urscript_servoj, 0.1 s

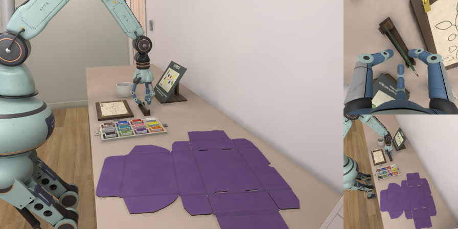R joints -3 32 107 2 33 -118, 465 32 47, 1 3 -100, -49 87 2, 39, tips 0 -27 146, 24 14 146, -24 14 147. Torso joints 278. Base. Camera 237 -1127 418, 28 89 -35, 96 -30 0
servoj([-0.0530, 0.5579, 1.8725, 0.0360, 0.5677, -2.0651])
rq_move(185)
set_thumb([0.000, -0.027, 0.146])
set_index([0.024, 0.014, 0.146])
set_middle([-0.024, 0.014, 0.147])
set_torso([0.278])
set_base([0.000, 0.000, 0.0000])

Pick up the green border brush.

servoj([-0.0605, 0.5863, 1.8705, 0.0354, 0.5408, -2.0486])
rq_move(198)
set_thumb([0.000, -0.023, 0.146])
set_index([0.021, 0.013, 0.146])
set_middle([-0.020, 0.012, 0.147])
